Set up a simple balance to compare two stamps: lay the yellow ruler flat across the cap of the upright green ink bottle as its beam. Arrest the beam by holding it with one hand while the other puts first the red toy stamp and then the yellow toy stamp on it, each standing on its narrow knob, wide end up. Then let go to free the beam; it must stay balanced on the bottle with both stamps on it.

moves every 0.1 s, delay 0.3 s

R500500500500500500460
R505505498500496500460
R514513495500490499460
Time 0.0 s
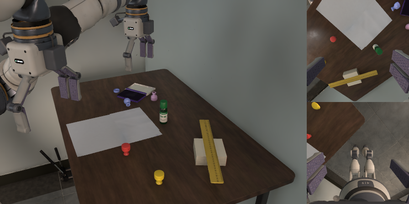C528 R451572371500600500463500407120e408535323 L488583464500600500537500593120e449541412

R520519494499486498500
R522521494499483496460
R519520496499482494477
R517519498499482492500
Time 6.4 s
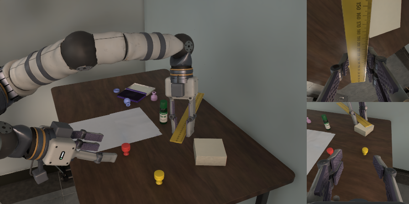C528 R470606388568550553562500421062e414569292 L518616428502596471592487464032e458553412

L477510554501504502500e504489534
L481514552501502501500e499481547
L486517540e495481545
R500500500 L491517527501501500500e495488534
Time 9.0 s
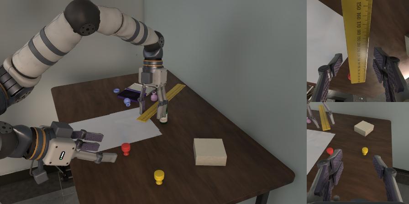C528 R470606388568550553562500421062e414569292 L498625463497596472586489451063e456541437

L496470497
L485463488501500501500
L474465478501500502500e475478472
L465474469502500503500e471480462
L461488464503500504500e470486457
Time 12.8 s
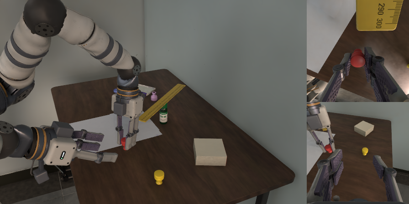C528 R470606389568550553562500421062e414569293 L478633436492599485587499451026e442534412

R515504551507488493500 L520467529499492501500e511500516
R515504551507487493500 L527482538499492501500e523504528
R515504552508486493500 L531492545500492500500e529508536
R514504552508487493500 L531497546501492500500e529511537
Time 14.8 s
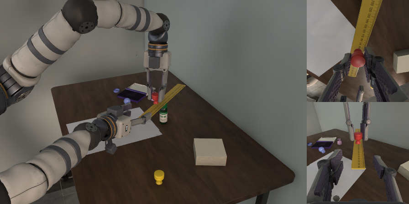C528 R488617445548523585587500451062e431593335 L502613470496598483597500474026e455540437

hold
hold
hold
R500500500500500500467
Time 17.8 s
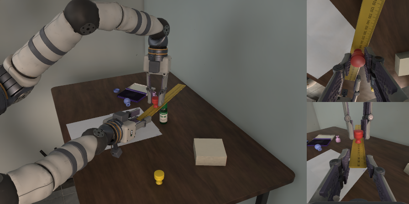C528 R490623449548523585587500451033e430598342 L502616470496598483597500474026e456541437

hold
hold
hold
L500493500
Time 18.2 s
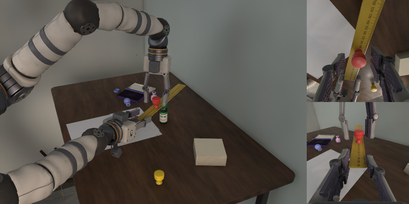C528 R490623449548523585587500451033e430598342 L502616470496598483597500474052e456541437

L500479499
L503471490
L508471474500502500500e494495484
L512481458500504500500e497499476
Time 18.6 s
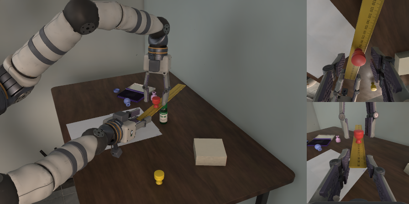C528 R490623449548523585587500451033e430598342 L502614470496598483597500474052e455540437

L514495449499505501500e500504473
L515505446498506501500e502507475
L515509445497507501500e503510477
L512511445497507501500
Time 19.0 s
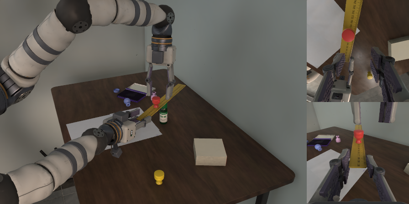C528 R490623449548523585587500451033e430598342 L505605458495599484596500471052e453538431

L509514445496507501500
L505518445494507502500
L499522447493506502500e501511480
L492527451493506502500
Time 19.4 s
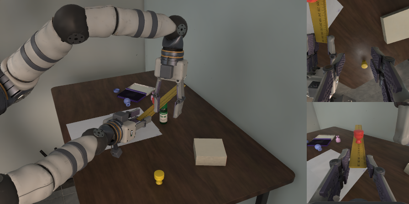C528 R490623449548522585587500451033e430598342 L510608439492598482593501463052e454542421

L485532455494506503500
L484532465495504503500
L488529477496502502500
L493521488497501501500
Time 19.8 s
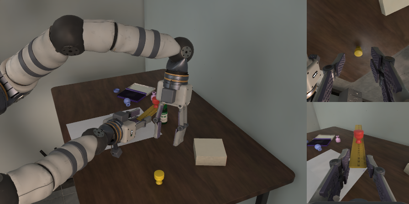C528 R490623449548523585587500451033e430598342 L509618414486596474588500453052e454546413

hold
L500502499
hold
L500500500
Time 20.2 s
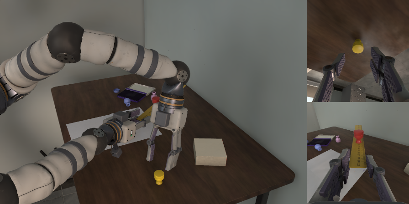C528 R490623449548523585587500451033e430598342 L505628406483594471587500450052e454549408

L500502500
L499509499
L498516498e502508495
L498521497e503510494
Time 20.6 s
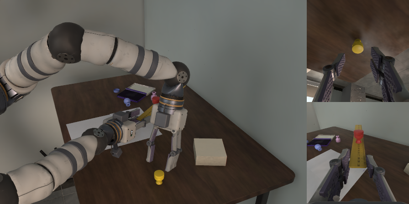C528 R490623449548523585587500451033e430598342 L505629406483594470587500451052e454549408

L499521497e504510496
L499518497e503507498
L499514498e502506498
L499507499
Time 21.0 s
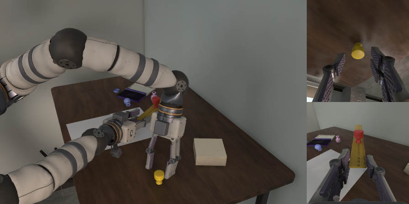C528 R490623449548522585587500451033e430598342 L504635405483594470587500450052e455552407

hold
L500500500
L500500500500500500472
hold
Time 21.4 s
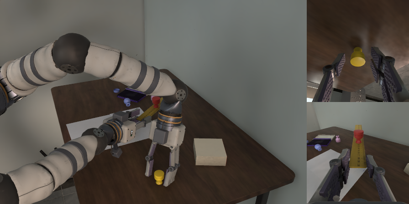C528 R490623449548523585587500451033e430598342 L504640404483594470587500450052e456554406

hold
hold
hold
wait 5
L500500500500500500496
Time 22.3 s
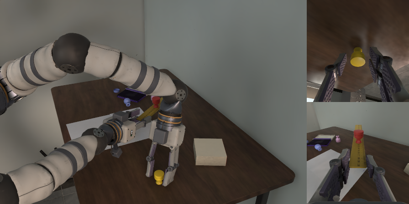C528 R490623449548523585587500451033e430598342 L504640404483594470587500450037e456554406

hold
hold
hold
L500486499
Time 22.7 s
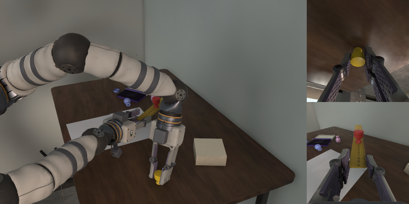C528 R490623449548523585587500451033e430598342 L504640404483594470587500450026e456554406

L500471499500499500500
L500456500500496500500
L500448500500492500500e483477500
L500443502500489500500e482477500
L500446505500488501500e485480504
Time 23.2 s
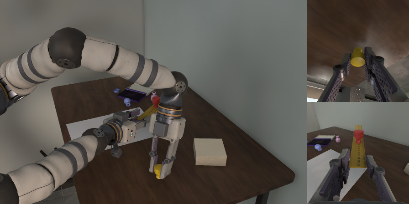C528 R490623449548523585587500451033e430598342 L504632404483594470587500452026e454551407

R500500500 L503454519500487501500e491483512
L505464535499486501500e497486519
L506479548499485500500
L507492555500484500500
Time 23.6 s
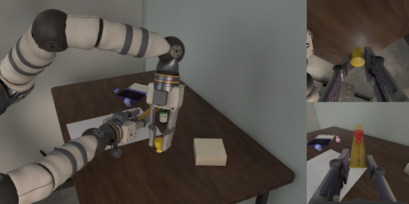C528 R490623449548523585587500451033e430598342 L504612405488594469593500464026e447542407

L507500557501483500500
L507501557500483500500e510500527
L507501558500483500500e511503528
L507501558501483500500
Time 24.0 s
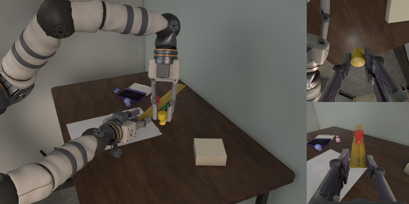C528 R490623449548523585587500451033e430598342 L507602425496594465599500487026e448537417

L507501558501483500500
L507500557501484500500
L507501558501484500500e510510535
L508501557501485500500e509513535
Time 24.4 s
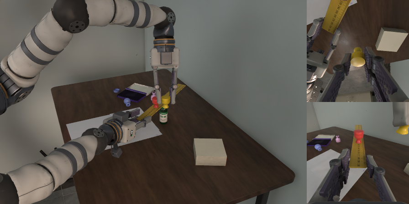C528 R490623449548523585587500451033e430598342 L509602448504594465599500511026e452537429

L508501557501485500500e508515538
L507502556501486499500e506516541
L507508555500487499500e505522541
L507516549500489499500
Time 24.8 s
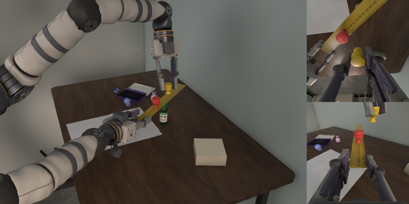C528 R490623449548523585587500451033e430598342 L512602472510594467595501532026e456541444

L505523532501492499500
L503526514501495499500
L501518502
hold
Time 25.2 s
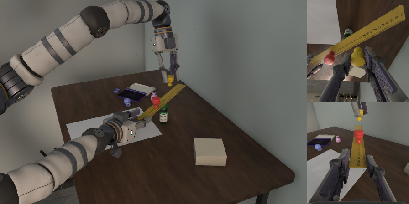C528 R490623449548523585587500451033e430598342 L515607493516594469588501547026e458550461

hold
hold
hold
hold
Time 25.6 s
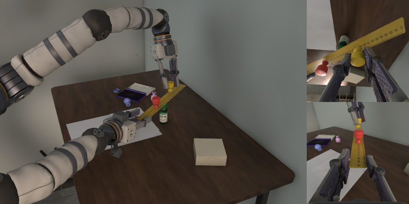C528 R490623449548523585587500451033e430598342 L515613494517594470587500550026e459552463

L500504500
L500509500
L500510500
L500507500
L500504500
hold
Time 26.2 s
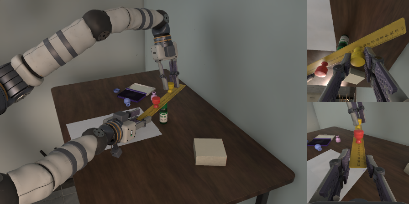C528 R490623449548523585587500451033e430598342 L515614494517594470587500550026e459553463

hold
L500500500500499500526
hold
L500500500500500500500
hold
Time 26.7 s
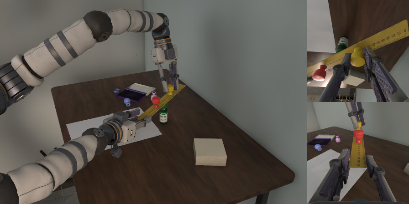C528 R490623449548523585587500451033e430598342 L515616494517594470587500550026e459553463

hold
hold
L500498500
L500486500
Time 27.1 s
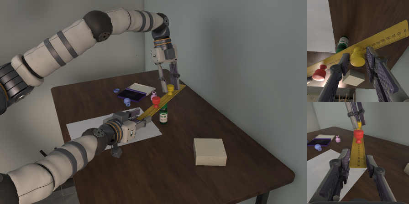C528 R490623449548523585587500451033e430598342 L515616494517594470586500550043e459553463

L498473501
L488463507
L476460514
L466467521e486483504
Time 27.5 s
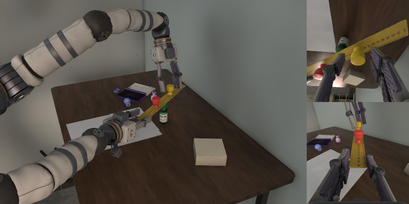C528 R490623449548523585587500451033e430598342 L515614494517594470586500550052e459552463

L460475525e489487503
L464483523e493493502
L472488517e495496503
L484494509
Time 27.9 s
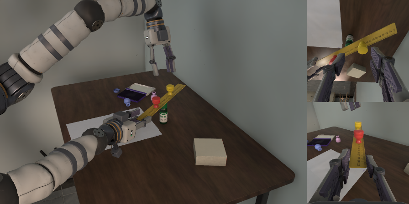C528 R490623449548523585587500451033e430598342 L507599499518594470586499550052e453545465

hold
hold
hold
hold
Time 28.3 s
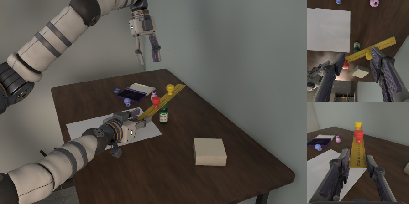C528 R490623449548523585587500451033e430598342 L495594507518594470586499550052e451543465

R500500500500500500529
L500500500
hold
hold
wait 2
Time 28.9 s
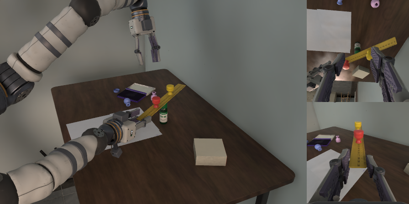C528 R490623449548523585587500451033e430598342 L495594507517594470586500550052e451543466

hold
hold
R498497495
R493491488
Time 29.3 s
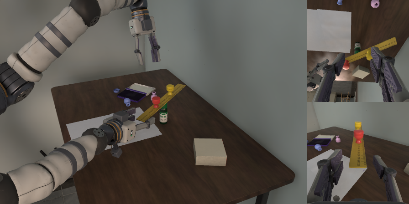C528 R490623449548523585587500451062e430598342 L495594507517594470586500550052e451543466

R488483478
R484478471
R481475467e498488458
R481475467e496487460
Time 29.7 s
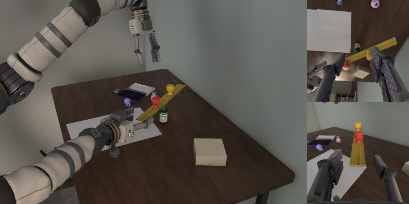C528 R489621447548523585587500451062e430597339 L495594507517594470587500550052e451543466

R483478471e495485465
R486482477
R491488485
R496494493
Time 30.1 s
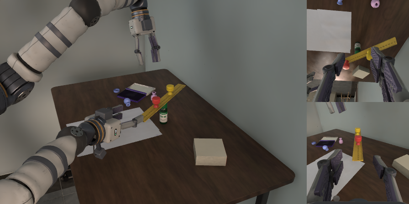C528 R482612434548523585587500451062e430593323 L495594507517594470587500550052e451543466

hold
hold
hold
hold
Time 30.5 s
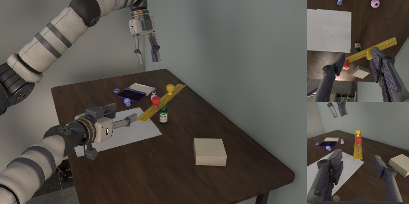C528 R477607427548523585587500451062e428588315 L495594507517594470587500550052e451543466

hold
hold
hold
hold
